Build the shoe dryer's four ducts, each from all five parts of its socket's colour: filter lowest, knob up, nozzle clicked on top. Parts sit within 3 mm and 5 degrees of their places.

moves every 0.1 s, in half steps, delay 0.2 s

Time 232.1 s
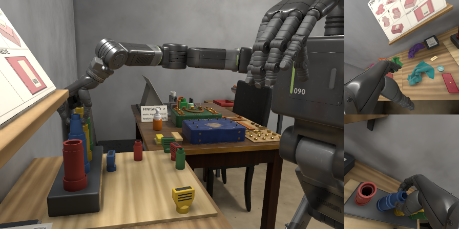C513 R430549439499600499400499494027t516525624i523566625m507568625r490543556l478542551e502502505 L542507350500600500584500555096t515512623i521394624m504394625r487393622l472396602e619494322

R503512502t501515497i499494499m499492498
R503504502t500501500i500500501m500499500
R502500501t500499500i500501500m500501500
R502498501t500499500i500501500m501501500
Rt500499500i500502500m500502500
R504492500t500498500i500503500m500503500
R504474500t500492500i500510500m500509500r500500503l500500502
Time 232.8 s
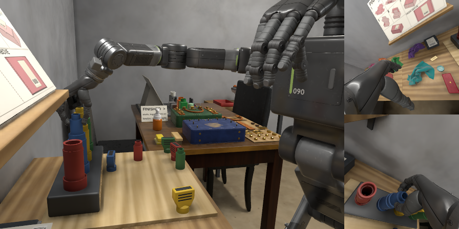C513 R430549439500600500400500494032t516522625i524568625m507570626r490543556l478542551e502502505 L541507350500600500583500555096t515512623i521394624m504394625r487393622l472396602e619494322

R504450500t500490500i500511500m500509500r500499504l500499503e501474498
R511424504500496500500t500493499i500508500r500498507l501498506
R525416513500492500500
R554446527500484500500t499500500r500500504l500500503
R579494543500476500500r500500502l500500502
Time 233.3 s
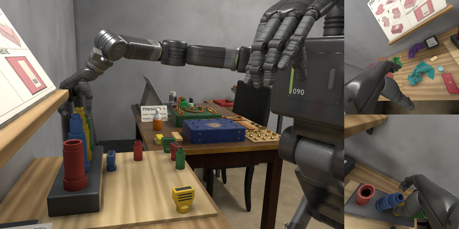C513 R431539439500600500400500493051t516513624i524580625m507580626r490541561l479540555e503496507 L541507350500600500583500555096t515512623i521394624m504394625r487393622l472396602e619494322

R591530550500472500500r500500502l500500502
R591544550500472500500e536520599
R591552550501472498500r500500502e542518593
R592554548501472498500r500499501l500499501
R591554547501472498500
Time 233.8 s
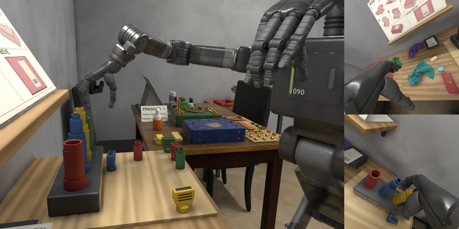C513 R450541450499600500404499473051t515514625i524580625m507580626r490541565l479540559e510499530 L541507351500600500584500555096t515512623i521394624m504394625r487393622l472396602e619493322

R592552546498472499500
R591550547498472499500
R591552547501472498500
R591550547501472498500
R591552547501472498500
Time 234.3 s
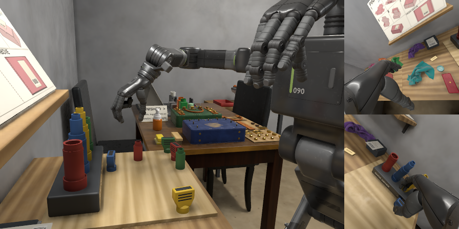C513 R472554462499600499413499451051t515514625i524580625m507580626r490540566l478539560e524504550 L541507350500600500584500555096t515512623i521394624m504394625r487393622l472396602e619493322

R591550547500472500500
R589550546500474500500
R589550546499474497500e576498548
R585550544499474497500e574496540
R577550539500476500500e568498534
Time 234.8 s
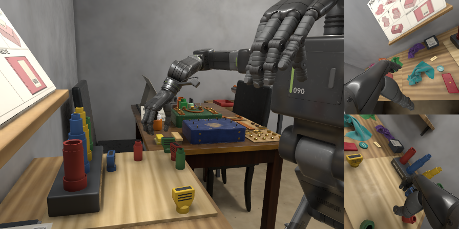C513 R494567474499600500427500432051t515514625i524580625m507580626r490540566l478539560e543504564 L541507351500600500584500555096t515512623i521394624m504394625r487393622l472396602e619494322

R567548533500480500500e554492523
R544542520500486500500
R526534511501492498500
R510520503
hold
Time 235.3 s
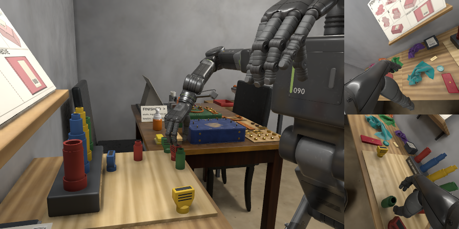C513 R509579483499600500440499420051t515514625i524580625m507580626r490540566l478539560e554503569 L542507351500600500584500555096t515512623i521394624m504394625r487393622l472396602e619493322

R499500497500500500500
hold
R501498498
R500510500t500505500i500495501m500494500
R500532500i500495501
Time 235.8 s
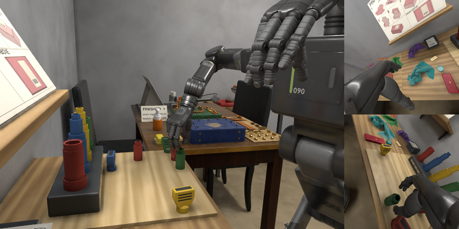C513 R510581483500600500440500420051t515514625i524580625m507580626r490540566l478539560e553503569 L541507351500600500584500555096t515512623i521394624m504394625r487393622l472396602e619493322

R499544497t500505500i500495500m500494500
R499540497t500505500i500493500m500494500
R499526497t500505500i500493500m500494500
R501512498i500494500m500494500
Rt500505500i500493500m500494500
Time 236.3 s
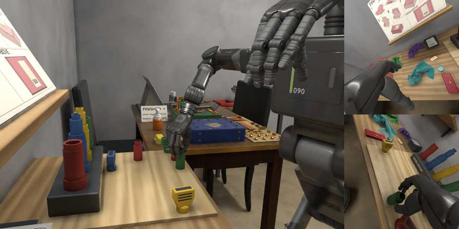C513 R510589483500600500440500420035t515521625i524571626m507571626r490540566l478539560e549504567 L541507351500600500584500555096t515512623i521394624m504394625r487393622l472396602e619493322

Rt500501499i500498499m500499499
Rt501516496i499492498m499493497r500501499l501501499
Rt503531490i498486495m499487494r500500497l501500497
Rt505541483i497480493m499481492
Rt505539484i497479493r500500497l501500497
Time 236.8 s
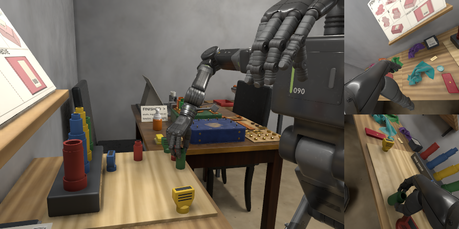C513 R510590483500600500440500420029t514524624i524567626m506567625r490540565l479539559e548504567 L541507351500600500584500555096t515512623i521394624m504394625r487393622l472396602e619493322

Ri497478492m499480492r500500497l501500497
Rr500500497
R499496497t505538484r500500497l500500498
Rr500500497l500500498
hold
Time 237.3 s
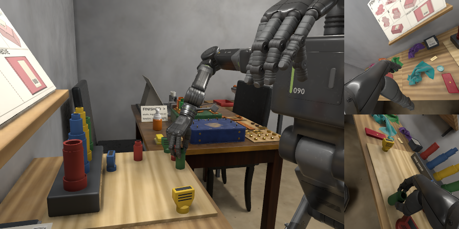C513 R510590483500600500440500420027t514525624i524567625m506567625r490540560l479539554e548504567 L541507351500600500584500555096t515512623i521394624m504394625r487393622l472396602e619493322

Rr500501498l500501498
hold
R498496499
R488480500r499501499l500501499
R472460500500504500500
R448444501500506500500
R425438501500508500500r500501499l500501499
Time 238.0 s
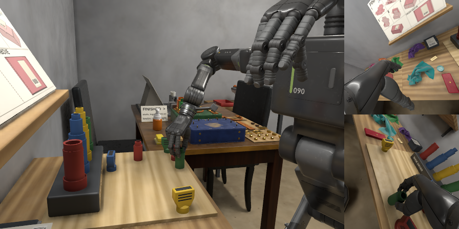C513 R508587483500600500440500420027t514525624i524567625m506567625r490541557l479540552e549504567 L541507351500600500584500555096t515512623i521394624m504394625r487393622l472396602e619493322

R408436501500510500500
R401436501500512500500
R398436502500512500500
R398436502502512501500
R400436500502510501500
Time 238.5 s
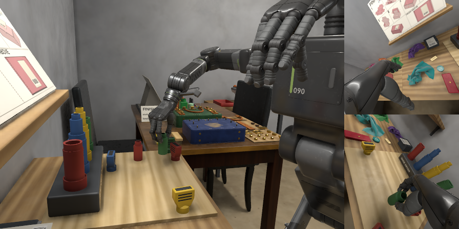C513 R488573484500600500434500425027t514525624i524567625m506567625r490542556l478542551e544504565 L541507351500600500584500555096t515512623i521394624m504394625r487393622l472396602e619493322

R401438501500510500500
R400436503499512502500
R400436503501512503500
R401436501502512501500
R402438500500512500500
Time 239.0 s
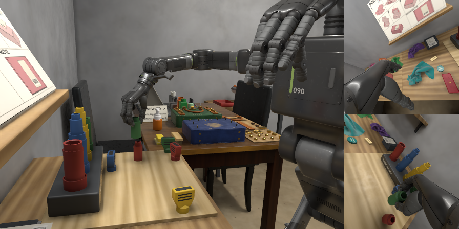C513 R462557484500600499427500432027t514525624i524567625m506567625r490542556l478542551e532505557 L541507351500600500584500555096t515512623i521394624m504394625r487393622l472396602e619493322

R401436501500512500500e443486447
R403438502501510503500e445482444
R402436504501512503500e444480434
R406446504502512501500e444482429
R412466503502510501500e451484426
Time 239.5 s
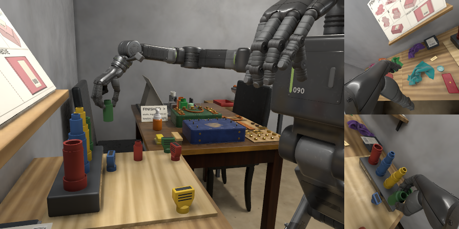C513 R437542485500600499421500439027t514525624i524567625m506567625r490542556l478542551e518502543 L541507350500600500583500555096t515512623i521394624m504394625r487393622l472396602e620494322

R426496502501508503500
R455522501501506503500
R480530502
R499522502
R503508502
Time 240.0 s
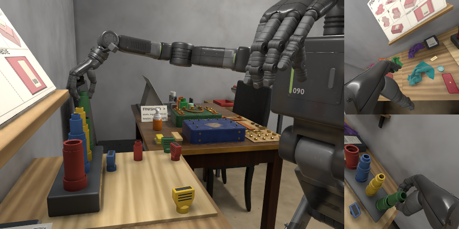C513 R419540485500600500417500445027t514525624i524567625m506567625r490542556l478542551e510501529 L541507350500600500583500555096t515512623i521394624m504394625r487393622l472396602e619494322

hold
hold
hold
hold
hold
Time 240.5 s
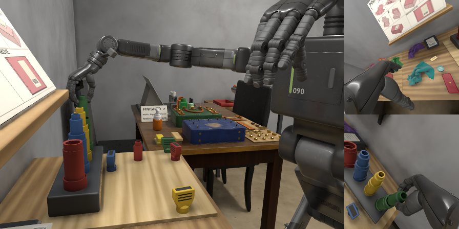C513 R419542485500600500417500445027t514525624i524567625m506567625r490542556l478542551e510501530 L541507351500600500584500555096t515512623i521394624m504394625r487393622l472396602e620494322

R504496500
hold
R504496500
Rt506539484i496477492m500481492r500501500
hold
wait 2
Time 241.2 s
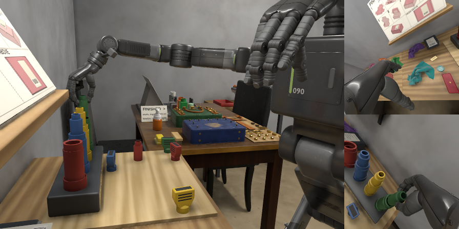C513 R419542485500600500417500445027t515525624i524567625m506567625r490542556l478542551e510501530 L541507351500600500584500555096t515512623i521394624m504394625r487393622l472396602e620494322

R504498498
R504502498
R504506498
R504508498
R503508499
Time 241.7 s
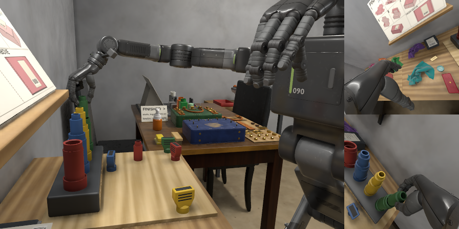C513 R419543485500600500417500445027t515524624i524567626m506567625r490543556l478542551e510502530 L541507350500600500584500555096t515512623i521394624m504394625r487393622l472396602e620494322

R504508500
R504508500
R505512499
R503516499501500498500
R502518501
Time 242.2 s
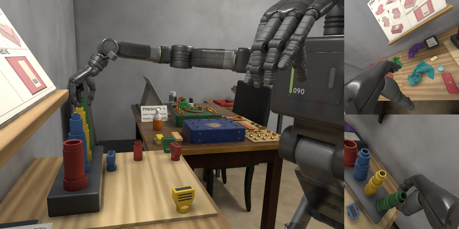C513 R420545485499600499417499445027t515524624i524567626m506567625r490543556l478542551e510502530 L541507350500600500584500555096t515512623i521394624m504394625r487393622l472396602e619494322

R502520501
R503520502
R503524502
R503526502
R502526504
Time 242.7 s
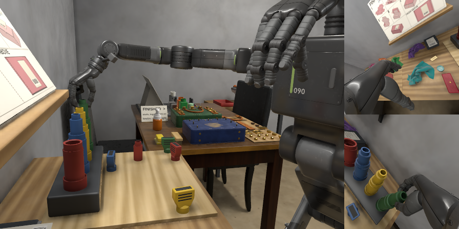C513 R420547485499600499417499445027t515524624i524566626m506567625r490543556l478542550e510503530 L542507350500600500584500555096t515512623i521394624m504394625r487393622l472396602e619494322

R502526504
R502526504
R502528504
R502528504
R502528504
